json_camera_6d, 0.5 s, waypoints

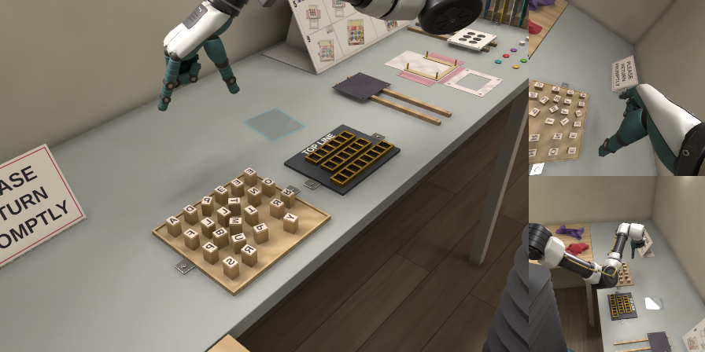R -104 -127 843, 4 80 60, -91 27 -31, 72, tips 15 -12 123, 15 106 124, 6 44 75, -10 40 66, -21 39 60. Base. Camera 604, -3 -80 -60
{"arm": {"position": [-0.104, -0.127, 0.843], "rotation": [0.409, 0.540, -0.736, -0.912, 0.274, -0.306], "gripper": 0.072, "thumb": [0.015, -0.012, 0.123], "index": [0.015, 0.106, 0.124], "middle": [0.006, 0.044, 0.075], "ring": [-0.010, 0.040, 0.066], "little": [-0.021, 0.039, 0.060]}, "base": [0.000, 0.000, 0.000]}

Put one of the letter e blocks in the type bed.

{"arm": {"position": [-0.072, -0.127, 0.841], "rotation": [-0.094, 0.601, -0.794, -0.995, -0.026, 0.098], "gripper": 0.072, "thumb": [0.015, -0.012, 0.123], "index": [0.015, 0.106, 0.124], "middle": [0.006, 0.043, 0.075], "ring": [-0.010, 0.041, 0.066], "little": [-0.020, 0.038, 0.060]}, "base": [0.000, 0.000, 0.000]}
